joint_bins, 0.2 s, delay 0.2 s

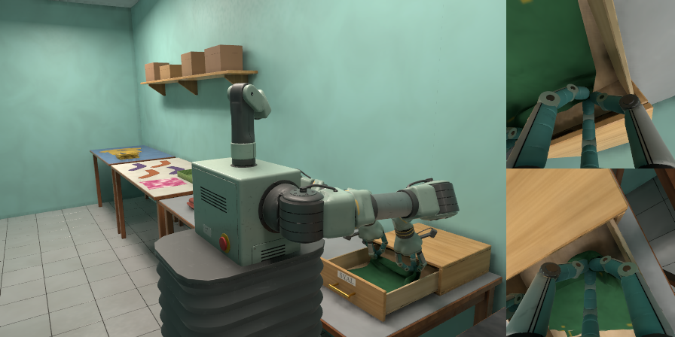R joints 90 16 -115 78 -126 66 25, 642 -79 87, 37 0 -93, -80 -50 -33, 0, tips 0 -9 143, 8 2 142, -5 2 142. L joints 78 18 -93 78 -145 84 132, 642 79 83, 38 0 -93, 0 100 0, 2, tips 0 7 143, 14 -3 143, -1 -4 141. Torso joints 407. Base. Camera -440 -819 691, 51 84 -20, 85 -52 -3

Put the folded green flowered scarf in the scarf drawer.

128 128 128 128 128 128 128 43 128 126 130 130 130 131 126 129 131 128 128 128 128 128 128 128 42 128 130 130 130 127 131 125 127 132 128 128 128 128
